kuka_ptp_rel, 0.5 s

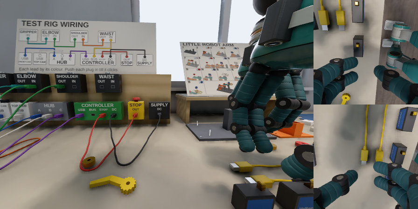R joints 90 77 -48 129 102 -93 -117, 388 -191 106, -4 10 -99, -98 -19 2, 21, tips 0 -20 145, 12 19 147, -12 19 146. L joints 132 15 -79 102 105 -88 115, 293 -126 107, 2 11 -99, -100 -2 -2, 22, tips 0 20 146, 12 -19 146, -12 -18 147. Torso joints 389. Base. Head 0 9. Camera 189 0 172, 99 0 -16, 0 -100 0

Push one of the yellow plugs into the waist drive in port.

R: PTP_REL {A1 -2.84, A2 -0.82, A3 -1.42, A4 0.31, A5 -3.71, A6 1.95, A7 -0.35}
R: GRIP(21.7)
L: PTP_REL {A1 -0.06, A2 -0.08, A3 -0.10, A4 -0.08, A5 -0.08, A6 0.07, A7 -0.03}
L: GRIP(21.3)
